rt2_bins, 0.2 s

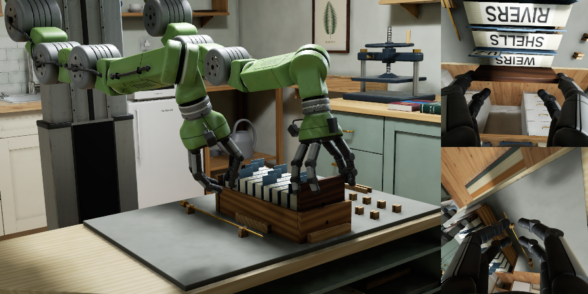R 688 -52 162, 0 35 -94, -39 -87 -32, 13, tips 18 -15 147, 18 14 146, -18 15 147, -18 -15 146. L 750 176 133, 23 -1 -97, -1 100 -2, 126, tips 18 77 145, 18 -72 145, -18 -53 149, -18 53 149. Base. Camera 1612 -688 446, -81 56 -19, 57 82 -3

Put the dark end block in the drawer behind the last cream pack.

0 128 128 128 128 128 128 229 128 128 128 128 128 128 128 128 128 128 128 128 128 128 126 128 128 128 17 128 128 128 128 128 128 128 128 128 128 128 128 128 128 128
